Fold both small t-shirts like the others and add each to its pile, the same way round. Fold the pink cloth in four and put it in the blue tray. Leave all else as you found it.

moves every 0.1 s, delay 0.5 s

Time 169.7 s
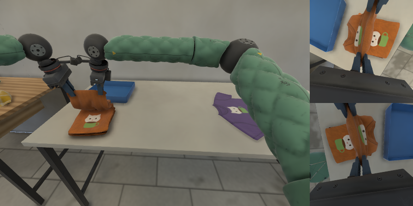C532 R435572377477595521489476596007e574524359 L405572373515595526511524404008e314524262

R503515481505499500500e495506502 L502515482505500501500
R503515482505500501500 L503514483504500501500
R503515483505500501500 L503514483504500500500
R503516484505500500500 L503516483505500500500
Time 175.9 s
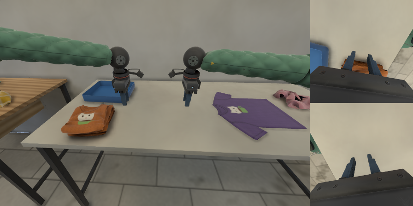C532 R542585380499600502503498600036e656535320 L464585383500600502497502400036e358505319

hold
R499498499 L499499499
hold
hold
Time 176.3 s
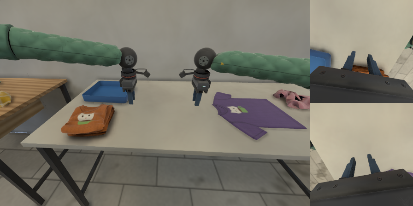C532 R552586383500600500504500600036e660537316 L470586386500600500496500400036e362506323

hold
R497499499 L498499499
L497499499
hold
hold
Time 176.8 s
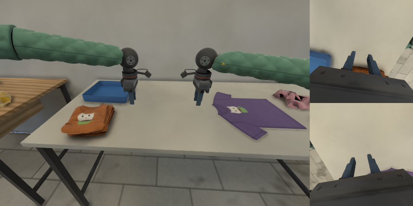C532 R553586383500600500504500600036e660537316 L470587386500600500496500400036e362506323

R499498499
hold
B500498500
B499492500
B499485500
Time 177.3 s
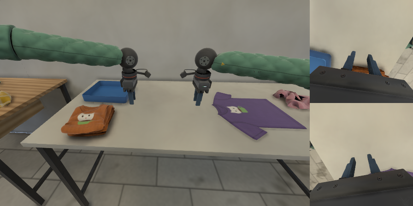C532 R552586383500600500504500600036e660538317 L469587386500600500496500400036e362506323

B498478499
B497473499
B497467499
B497460499
B496456499
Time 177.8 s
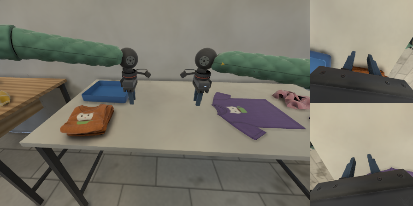C532 R552586383500600500504500600036e660537317 L470587386501600500496500400036e362506323

B495451498
B495448498
B495443498
B495441498
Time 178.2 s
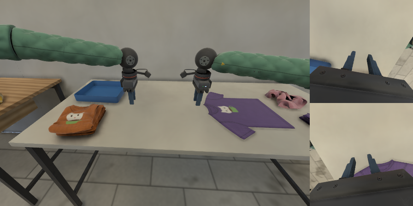C532 R552586383500600500504500600036e660537317 L470587386500600500496500400036e363506323

B495439497
B494438497
B494436498
B494437498
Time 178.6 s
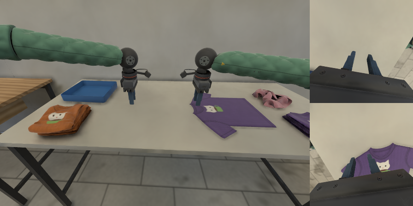C532 R552586383500600500504500600036e660537317 L470587386500600500496500400036e362506323

B494437498
B495440498
B495441498
B495444498
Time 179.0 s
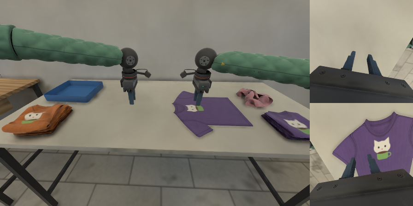C532 R552586383500600500504500600036e659537317 L469587386500600500496500400036e362506323

L500498499 B495449498
B496453498
B496457499
B496463499
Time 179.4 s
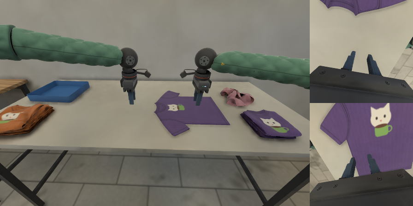C532 R552586383500600500504500600036e659537317 L469587386500600500496500400036e362506323

B497469499
B498475499
B498481499
B499487499
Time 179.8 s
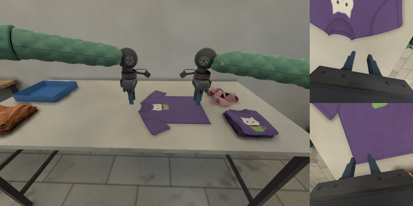C532 R552586383500600500504500600036e659537317 L469587386500600500496500400036e361506323

hold
hold
hold
hold
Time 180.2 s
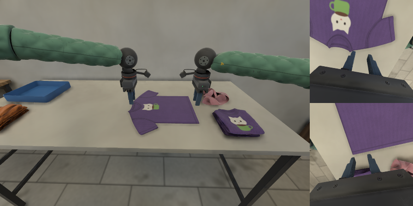C532 R551586383500600500503500600036e659537317 L469587386500600500496500400036e361506323

hold
R500502500 L500502499
R498505501 L498505500
R496509502 L496509501
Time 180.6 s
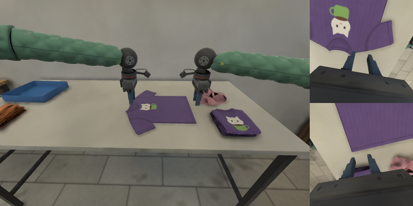C532 R552586383500600500504500600036e659537317 L469587386500600500496500400036e362506323

R496512503 L496512501500499500503
R496516504500499500500 L496516501
R496519504500499500503 L496519502500499500500e503511508
R496521504500499500500 L496520502500499500500e504511508
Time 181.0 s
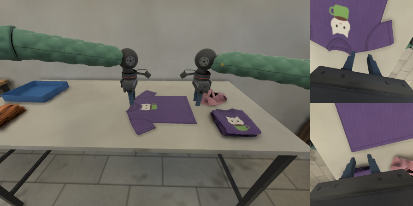C532 R552587384500600500504500600036e659538317 L469588386500600500496500400036e362506323

R496521504500499500504 L496520501500499500500e503513508
R497521503 L496521500500499500500e503514508
R497520502 L498521500501499500500
R498518500501499500500 L499518500501499500500
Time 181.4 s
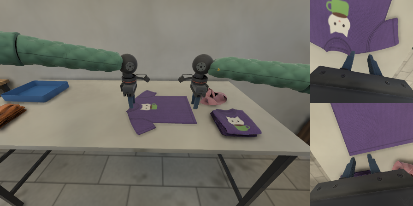C532 R550595386500600500503500600036e658541319 L468596387500600500497500400039e362510325

R499515499 L499515499
R499511499 L499511499
R499506499 L499507499
R499502499 L499503499
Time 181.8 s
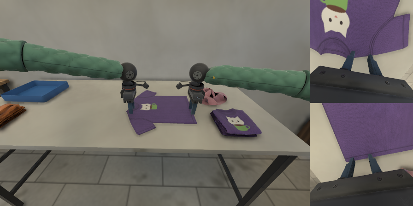C532 R549605387500600500502500600040e657545321 L467605388500600500498500400039e362514326

hold
hold
hold
R499500499
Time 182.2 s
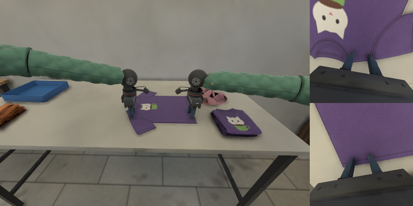C532 R549611387500600500501500600040e657548321 L467611388500600500499500400039e362517328

L499500499
hold
R499501500500500500494 L499500500500500500495
R500501501e496499504 L499500501
R500501502500500500490 L499500502500500500490
R499501503 L499500503
R499501503500500500492 L499500503500500500493
R499501503 L500500503
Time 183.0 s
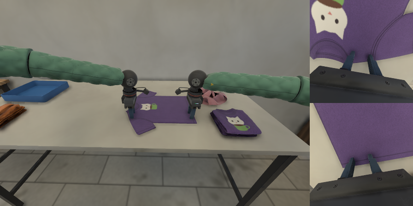C532 R549611388500600500501500600040e657548322 L467611389500600500499500400039e362517328

R499501502500500500494 L500500503500500500495
R499501502 L499500503e506502505
R500501503500500500495 L499500503500500500494
R500501503 L499500503
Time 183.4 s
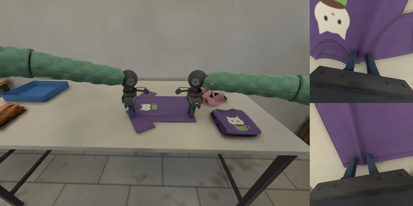C532 R549611389500600500501500600022e656547322 L467611390500600500499500400022e362518329

R500501503500500499496 L499500503500500500497
R499501503 L499500503
R499501502 L499500502500500500497
hold
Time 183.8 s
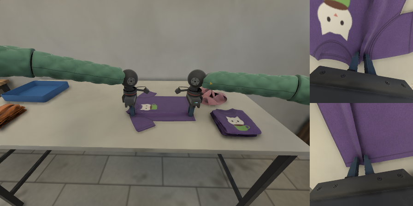C532 R549611390499600500501500600012e656547323 L467611391500600500499500400011e363518329

L500500500501500500504
R500501499500500500495 L500500500501500500495
hold
hold
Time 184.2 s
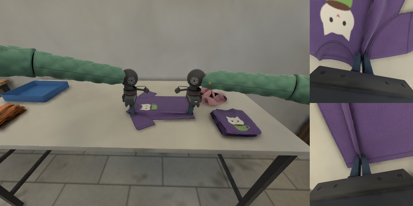C532 R549611392500600500501500600006e655547324 L467611393500600499499499400004e364518330

hold
hold
hold
hold
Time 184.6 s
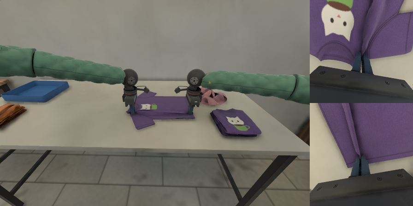C532 R549611392500600500501500600004e655547324 L467611393500600500499500400004e364518330

hold
R500496499 L499495499
R501490499 L498489499
R501482499 L498483499
R500475498 L499476498e502493499
R499470496 L499470496e503490498
R499467495 L499466495e502488496
R499465495 L499466495e501490496
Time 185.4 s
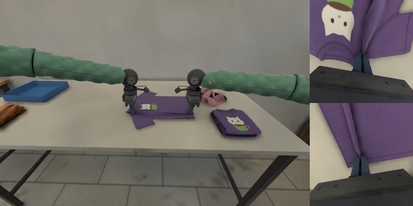C532 R549610392500600499501501600004e655546323 L467610393500600500499500400003e363517329

R499465495 L499465495e501490496
R499466494 L499467494e502491497
R499466493500500500500 L499466493e502490496
R499465492 L499466492e502490496
